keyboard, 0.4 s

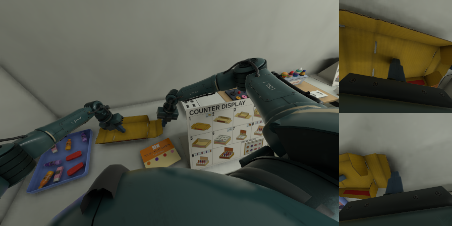R -37 544 413, -26 96 -5, 96 27 13, 0. L -276 558 380, 33 94 6, 93 -33 13, 0. Base. Head -24 47. Camera 573, 0 73 68, 100 0 0

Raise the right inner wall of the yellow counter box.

R> a35 r36 s4 k1 j7
